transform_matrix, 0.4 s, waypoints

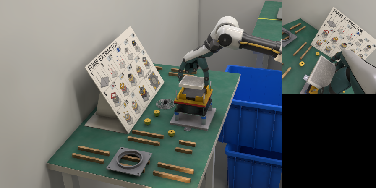R 483 -464 197, 1 10 -99, 100 -1 1, 55, tips 15 -1 125, 15 93 126, 6 44 63, -10 43 56, -22 42 51. Base. Camera 164 781 893, 34 -80 -50, -93 -36 -6
matrix: 0.006 1.000 0.009 0.483 0.995 -0.007 0.100 -0.464 0.100 0.008 -0.995 0.197; gripper: 0.055; thumb: 0.015 -0.001 0.125; index: 0.015 0.093 0.126; middle: 0.006 0.044 0.063; ring: -0.010 0.043 0.056; little: -0.022 0.042 0.051
base: 0.000 0.000 0.000

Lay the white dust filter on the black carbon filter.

matrix: 0.024 1.000 0.010 0.494 1.000 -0.024 0.016 -0.517 0.016 0.010 -1.000 0.156; gripper: 0.040; thumb: 0.015 0.015 0.126; index: 0.016 0.079 0.127; little: -0.021 0.041 0.052
